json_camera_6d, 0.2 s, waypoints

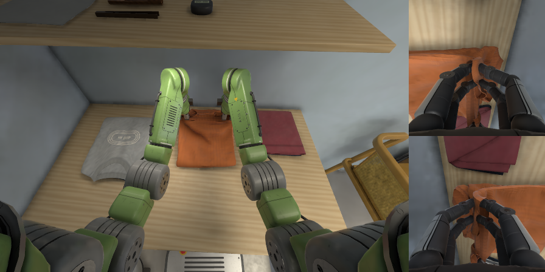R 103 -98 784, 0 30 95, 0 95 -30, 0, tips 18 -9 147, 18 7 147, -18 5 147, -18 -12 147. L -94 -98 784, 0 30 95, 0 -95 30, 0, tips 18 7 144, 18 -4 147, -18 -4 147, -18 11 147. Base. Head 0 54. Camera 714, 0 -58 -81
{"right": {"position": [0.103, -0.098, 0.784], "rotation": [1.000, 0.001, -0.003, -0.002, 0.955, -0.297], "gripper": 0.000, "thumb": [0.018, -0.009, 0.147], "index": [0.018, 0.007, 0.147], "middle": [-0.018, 0.005, 0.147], "ring": [-0.018, -0.012, 0.147]}, "left": {"position": [-0.094, -0.098, 0.784], "rotation": [-1.000, -0.001, -0.001, 0.001, -0.954, 0.299], "gripper": 0.000, "thumb": [0.018, 0.007, 0.144], "index": [0.018, -0.004, 0.147], "middle": [-0.018, -0.004, 0.147], "ring": [-0.018, 0.011, 0.147]}, "base": [0.000, 0.000, 0.000], "head": [-0.001, 0.950]}

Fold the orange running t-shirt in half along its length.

{"right": {"position": [0.103, -0.097, 0.820], "rotation": [1.000, 0.001, -0.004, -0.002, 0.942, -0.336], "gripper": 0.000, "thumb": [0.018, 0.028, 0.121], "index": [0.018, -0.040, 0.106], "middle": [-0.018, -0.041, 0.106], "ring": [-0.018, 0.036, 0.109]}, "left": {"position": [-0.094, -0.097, 0.820], "rotation": [-1.000, -0.001, 0.000, 0.001, -0.928, 0.373], "gripper": 0.000, "thumb": [0.018, -0.023, 0.124], "index": [0.018, 0.041, 0.107], "middle": [-0.018, 0.043, 0.105], "ring": [-0.018, -0.038, 0.108]}, "base": [0.000, 0.000, 0.000], "head": [-0.001, 0.949]}
